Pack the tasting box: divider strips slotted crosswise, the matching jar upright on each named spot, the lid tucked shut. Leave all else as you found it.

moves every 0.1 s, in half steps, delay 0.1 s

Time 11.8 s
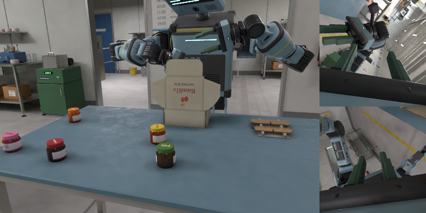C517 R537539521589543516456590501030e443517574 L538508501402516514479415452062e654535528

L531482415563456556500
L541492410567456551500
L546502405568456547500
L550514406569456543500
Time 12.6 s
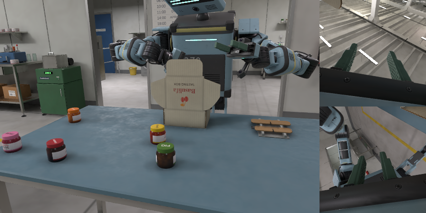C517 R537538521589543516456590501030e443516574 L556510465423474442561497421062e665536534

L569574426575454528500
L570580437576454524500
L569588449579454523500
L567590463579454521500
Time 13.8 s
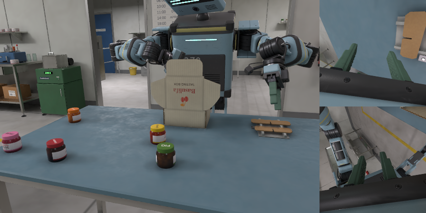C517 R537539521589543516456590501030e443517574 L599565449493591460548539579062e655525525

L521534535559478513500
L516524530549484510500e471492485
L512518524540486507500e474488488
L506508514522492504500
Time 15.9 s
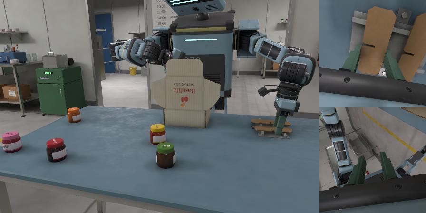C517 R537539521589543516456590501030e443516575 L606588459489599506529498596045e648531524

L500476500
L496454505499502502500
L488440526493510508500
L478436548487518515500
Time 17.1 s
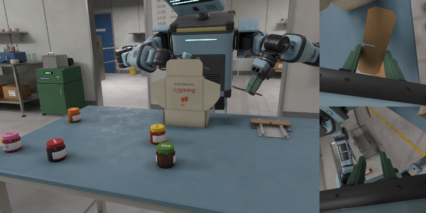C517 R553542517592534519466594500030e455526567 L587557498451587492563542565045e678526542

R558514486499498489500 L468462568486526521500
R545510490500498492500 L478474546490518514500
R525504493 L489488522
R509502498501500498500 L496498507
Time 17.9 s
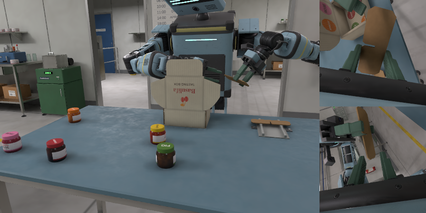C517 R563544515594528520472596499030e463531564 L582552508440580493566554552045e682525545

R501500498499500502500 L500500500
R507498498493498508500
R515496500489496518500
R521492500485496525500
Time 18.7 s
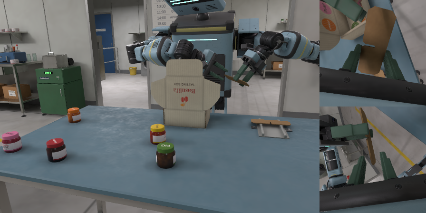C517 R570543515581555518447583482030e470516558 L582552508440580493566554552045e682525545

R541526508
R540530507
R534524506500500500470
R522514504
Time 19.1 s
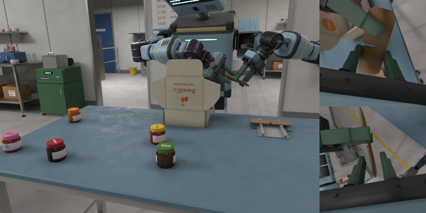C517 R578548516580558517445581480029e475517556 L582552508440580493566554552045e682525545

hold
hold
hold
hold
hold
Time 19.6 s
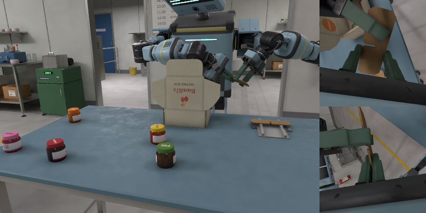C517 R579549516580558517445581480002e476518556 L582552508440580493566554552045e682525545

hold
L500500500500500500517
hold
hold
hold
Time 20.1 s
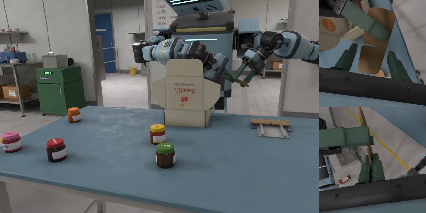C517 R579549516580558517445581480002e476518556 L582552508440580493566554552062e682525545

L502496501
L515482500
L528468498501498498500
L537472471505486489500
L540486441512476479500
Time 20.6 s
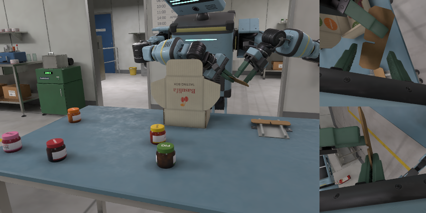C517 R579549516580558517445581480002e476518556 L586547507441581492566553554062e683522546

L535504421516468473500
R498502499498498499500 L530518417517466471500e453494453
R494500498490496499500 L527534427515464469500
R490500497482494499500e487492502 L528546439515464469500
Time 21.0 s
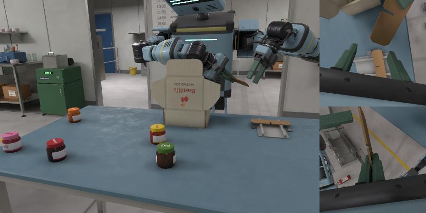C517 R579549516579558517445581479002e475518556 L593549491460591491560533573062e674521537

R486502498473490499500 L527564456515464469500
R484502497467488499500 L528576469515466469500
R487500496470488497500 L525584480515466471500
R490500497480492498500 L522586490514468473500
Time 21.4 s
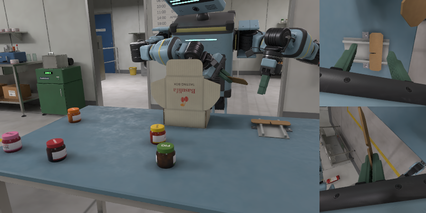C517 R576549516579560510448575458002e471517557 L599562482484599494544512589062e666525532

R494500498490496499500 L518570495511476478500
L514546496506484485500
L507522498502492492500
hold
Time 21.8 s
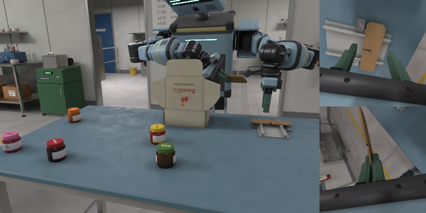C517 R575549515579561508450572452002e470517558 L603575481499600500529500596062e662528530

hold
L500500500500500500500
L500504500
R497500497494498500500 L500520500501500498500
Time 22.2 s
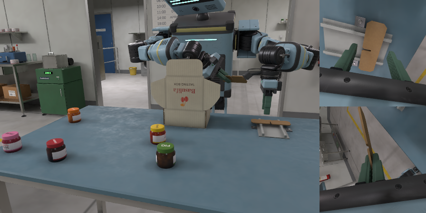C517 R575549515579561508450572452002e470517558 L603576481500600500529500596062e662528530

R493498494487496501500 L500536500
R492498491485494502500 L500544500502502499500
R492496491483494501500 L501542498
R490496491481494501500 L500536500
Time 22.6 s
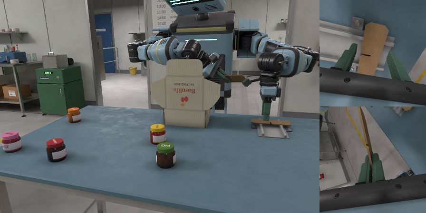C517 R574549514578562505451566443002e469517558 L603584481501600501530499595062e661531530

R490496491481494501500 L500530500
R490496491483494501500 L500516500
R492496493483494501500e491490502 L500506500500500500479
R492496493483494501500 Le502494499
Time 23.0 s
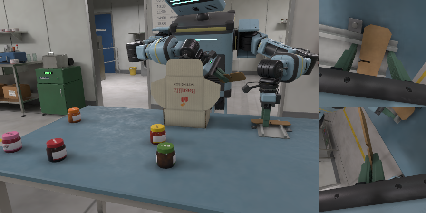C517 R571548512578563499454557432002e467516559 L603588481501600501530499595058e661533531

R490496491483492501500
R490496491481492501500
R490498491482494499500 L500496500
R492496491484494499500 L500472500500498500494
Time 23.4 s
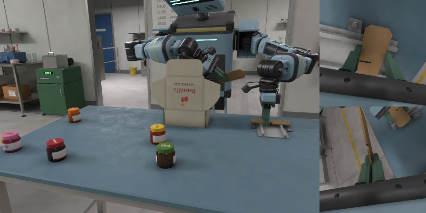C517 R569547510578563495457547423002e465516559 L603588481501600501530499595045e661532530

R492496491483494501500 L498444501502496501500
R492496491483494501500 L492424506514484502500
R490496493483494501500 L484418512526472505500
R492498493485494502500 L477418514532464505500
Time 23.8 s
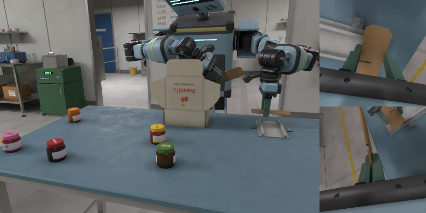C517 R568546508577563491460536416002e464516560 L601573482498599510519490598045e659528528

R493498494487496501500 L475422516536460506500e469464477
R497498497492498500500 L473422515538458507500e473452478
L473422513538458507500e476456483
L471422514536458506500e475468485
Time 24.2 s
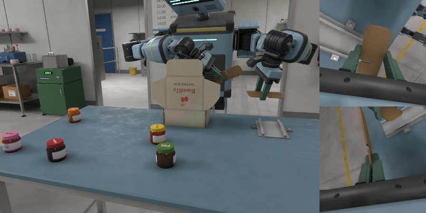C517 R567545508578562488462531413002e463516561 L596556485487593534490465593045e653519523

L471420513536458506500
L471420513538458507500
L472420511538458507500
L472420511536458506500
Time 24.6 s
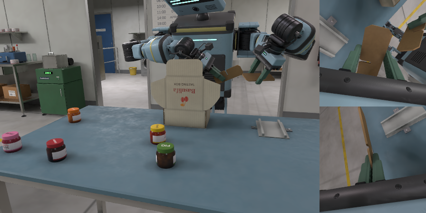C517 R567546508577562488462531413002e463516561 L589539488470581550465442573045e648515521

L470420510536456506500
L467424513537456509500
L460436516537458509500e512496503
L446458522538458507500
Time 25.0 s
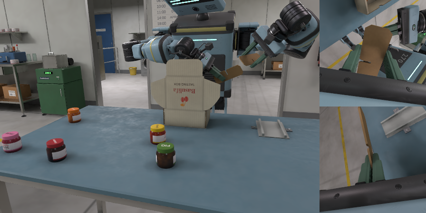C517 R567546508577562488462531413002e463516561 L582523490449565556449424541045e649513521

L431478530536458506500
L416506538535458508500
L411526543533460508500
L424532538526470505500e519538514
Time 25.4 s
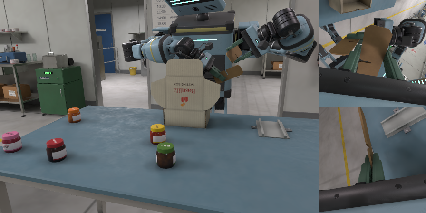C517 R567546508577562488462531413002e463516561 L565523498430548552446416505045e653521523

L447524526515480504500e512522510
L471514513508490502500
hold
hold
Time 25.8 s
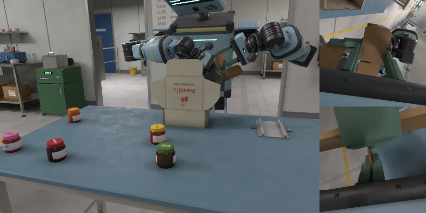C517 R567545508577562488462531413002e463516561 L557527502424543549447415493045e654524524

L500502500
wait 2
L504518499502500501500
L506532500502500499500
L510534501
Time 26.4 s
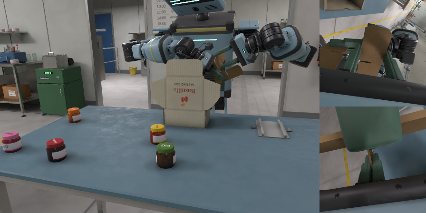C517 R567545508577562488462531413002e463516561 L558529502424543549447415492045e654526525

L510524501
R500500500 L512520501
L512520501
L514522502
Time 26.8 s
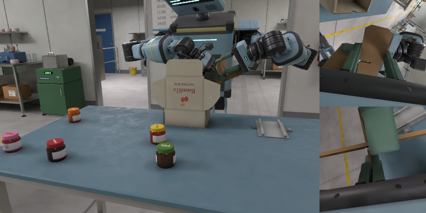C517 R567546508577562488462531413002e463516561 L560534502424543549447416492045e656527526

L516526501
L520532502
L522538502
L520532502
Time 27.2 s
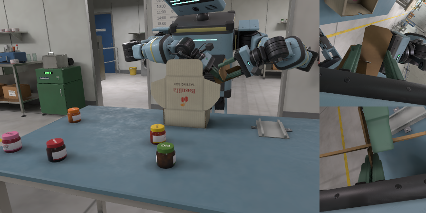C517 R567546508577562488462531413002e463516561 L564540502424543549447416492045e659530529

L518528501
L512518501
L504508501
hold
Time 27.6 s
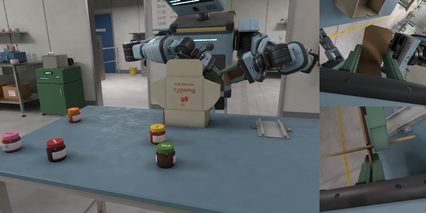C517 R567546508577562488462531413002e463516561 L566544503424543549447415492045e661532530

hold
L502502499500500500519
hold
L500500500
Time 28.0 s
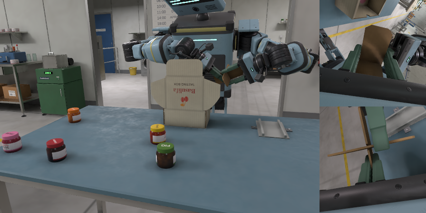C517 R567546507577562488462531413002e463516561 L567545503424543549447415492060e661532530

hold
L502498499
L518490489
L536478475
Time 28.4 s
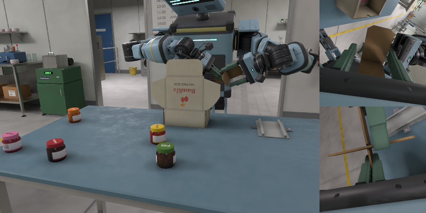C517 R567546508578562488462531413002e463516561 L568544502424543549447415492064e662531530

L559466461e511472499
L574460455499502498500e513466499
L579470473490504493500e522468504
R500502500502502501500 L572488502477510487500e535474516
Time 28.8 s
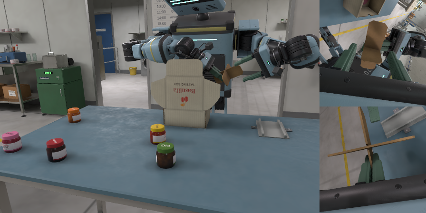C517 R567546507577562488462531413002e463516561 L583537494426546549445416495064e665525531

R491500502503510503500 L559502532465514484500e548474528
R480504503504520507500 L548514551460516480500
R469506506507532512500 L541522560459516478500
R460508507510540517500e476432512 L541522560459518478500
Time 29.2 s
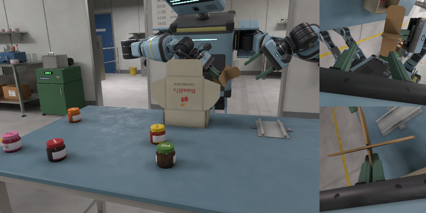C517 R563547508572566480449532420002e460511562 L594539504439568541435427524064e676520538

R457508506510544517500e480426513 L542522558458518480500
R457508506510546517500 L542520558458516480500
R454510508511546518500 L540520555460516480500
R454510508511546518500 L537516550464516481500
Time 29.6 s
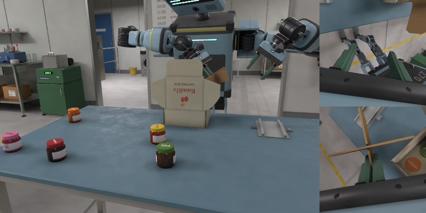C517 R555548509556575466425529440002e457500564 L602543515453584526431447548064e684517546

R455516506511548518500 L528514539471512483500
R456520502511548518500 L519510526480508490500
R456526500511546520500e521474493 L511506514491504495500
R457530498511546520500e526478491
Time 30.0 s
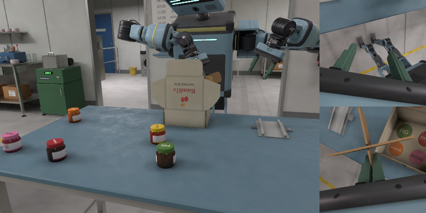C517 R544553510529586457405520476002e459491564 L607546523463592512431464563064e691513555

R456534494511546518500e529488487
R457536492511546518500e529496486 L500500500500500500500
R458538494510544517500e534500483 L500500500
R462534495508542517500e534500485
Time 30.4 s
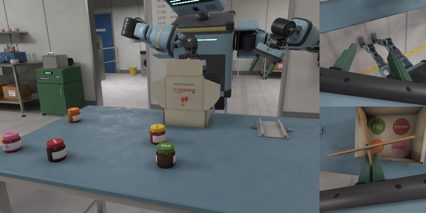C517 R536559509506591458401509506002e464489562 L607546523464592512431465563064e691513555

R470526495507532512500
R480518496505522510500
R488512499
hold
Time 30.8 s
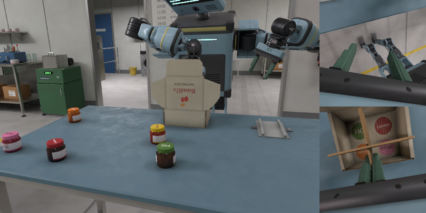C517 R530565508489592463404500528002e469490560 L607546522463592512431465563064e691513555

hold
hold
R495502482500502500500
R489510466
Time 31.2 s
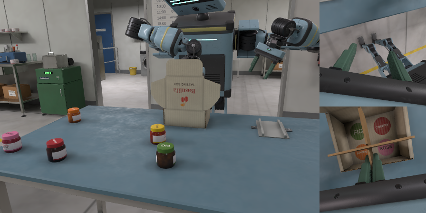C517 R530565508489592463404500528002e470490560 L607546523463592512431465563064e691513555

R491528468
R494544477
R497558489500500500500e509532490
R499566496e509532492
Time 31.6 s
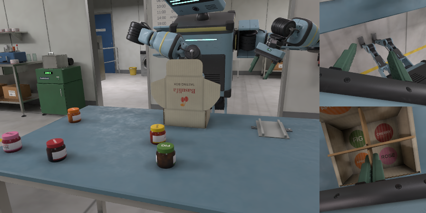C517 R528572502489592463404500529002e471495558 L607546522463592512431465563064e691513555

R500560500
R500544500
R499536502
R500526500
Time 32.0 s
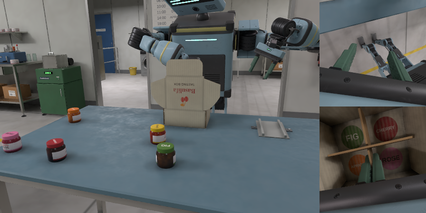C517 R528584502489592464404499529002e473503556 L607546522463592512431465563064e691513555

R500514500
R502504501500500500516
hold
hold
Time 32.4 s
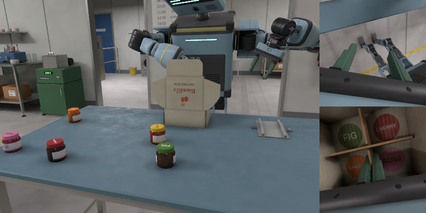C517 R528586502489592464404499529016e473504556 L607546522463592512431465563064e691513555

hold
R499496502
R502474509
R505450518e492462506
